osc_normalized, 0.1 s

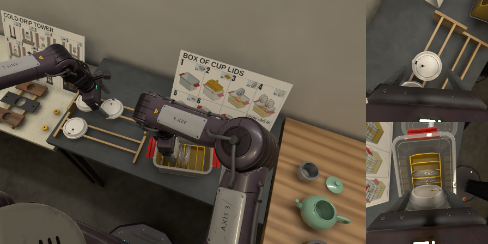R 471 -2 126, 4 -20 -98, -97 -25 1, 89. L 553 322 94, 14 -28 -95, -89 -45 0, 105. Base. Camera 150 -119 944, 46 13 -88, 37 -93 6

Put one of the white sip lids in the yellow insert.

[0.003, -0.002, -0.049, 0.111, 0.032, -0.004, -0.59, 0.005, -0.012, -0.035, 0.000, -0.002, 0.035, -0.90, 0.000, 0.000, 0.000]
